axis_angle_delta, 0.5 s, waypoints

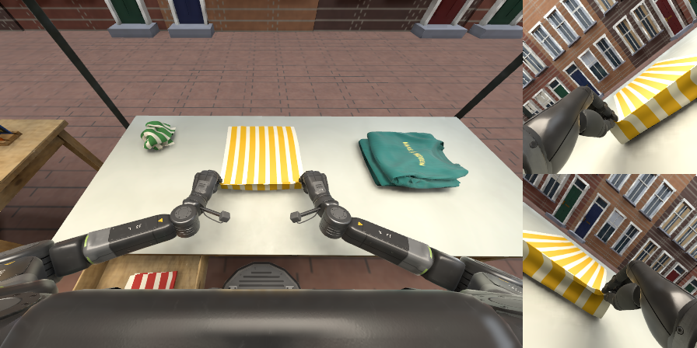R 442 -159 879, 58 8 -81, 80 11 58, 0, tips 13 43 124, 22 51 126, 2 50 127, -13 47 122, -28 49 109. L 443 166 880, 58 -8 -81, -80 12 -58, 0, tips 11 -43 123, 21 -47 125, 2 -49 127, -13 -47 122, -27 -49 109. Base. Head 0 54. Camera 77 0 1445, 58 0 -82, 0 -100 0

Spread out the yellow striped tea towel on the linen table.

right position: -0.8 -0.1 0.4; rotation: -0.16 -0.98 -0.11 0.4; thumb: 0.7 2.9 -1.5; index: -0.3 -2.0 -0.9; middle: 0.3 -1.2 -0.7; ring: 0.0 0.0 0.0; little: 0.0 0.0 0.0
left position: -0.8 0.0 0.4; rotation: 0.12 -0.99 0.03 0.6; thumb: 0.8 -2.9 -1.5; index: -0.3 1.6 -0.8; middle: 0.3 1.1 -0.6; little: 0.0 0.0 0.0
base: -11.4 0.1 -0.2
head: -0.1 0.0
